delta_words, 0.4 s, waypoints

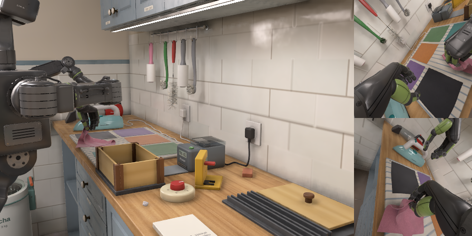R -418 319 1583, 11 99 9, 14 -10 98, 0, tips 16 46 121, 21 57 125, 4 57 124, -12 53 122, -28 55 110. L -443 215 1755, 4 100 1, -100 4 5, 30, tips 15 -24 124, 21 -69 125, 4 -70 125, -12 -70 122, -28 -72 109. Base. Camera 406, 0 17 99, 100 1 0

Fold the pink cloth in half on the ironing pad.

R left 5 down 1 away 3 tipaway 0t502511495i499490496m500499499r500501500l500500500 L right 0 tipaway 0 close 1t500500500i500500500m500500500r500499500l500500500 B500500500
